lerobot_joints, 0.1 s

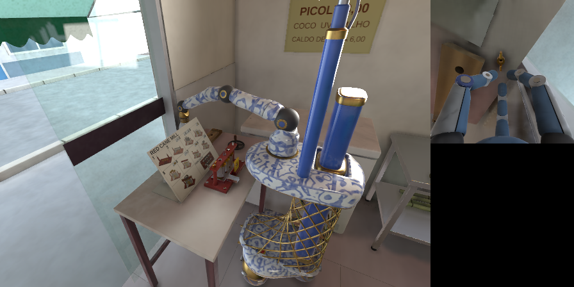R joints 12 72 18 46 -19 64 4, 693 -56 59, 0 0 -100, 100 -4 0, 20, tips 0 -18 146, 15 9 147, -15 9 146. Torso joints 591. Base. Camera -55 913 772, 41 -75 -53, -89 -46 -4
{"j1.pos": 11.7, "j2.pos": 72.0, "j3.pos": 17.5, "j4.pos": 46.2, "j5.pos": -18.6, "j6.pos": 63.7, "j7.pos": 4.3, "grip.pos": 14, "thumb_x.pos": 0.0, "thumb_y.pos": -18.1, "thumb_z.pos": 146.3, "index_x.pos": 15.5, "index_y.pos": 8.9, "index_z.pos": 146.6, "middle_x.pos": -14.9, "middle_y.pos": 8.9, "middle_z.pos": 146.3, "t1.pos": 590.9, "forward.pos": 0.0, "left.pos": 0.0, "turn_left.pos": 0.0}

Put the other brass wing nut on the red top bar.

{"j1.pos": 11.7, "j2.pos": 72.6, "j3.pos": 17.5, "j4.pos": 45.8, "j5.pos": -18.6, "j6.pos": 63.5, "j7.pos": 4.2, "grip.pos": 14, "thumb_x.pos": 0.0, "thumb_y.pos": -17.5, "thumb_z.pos": 146.8, "index_x.pos": 15.3, "index_y.pos": 9.4, "index_z.pos": 146.9, "middle_x.pos": -15.2, "middle_y.pos": 9.1, "middle_z.pos": 146.4, "t1.pos": 590.9, "forward.pos": -0.2, "left.pos": 0.0, "turn_left.pos": 0.0}
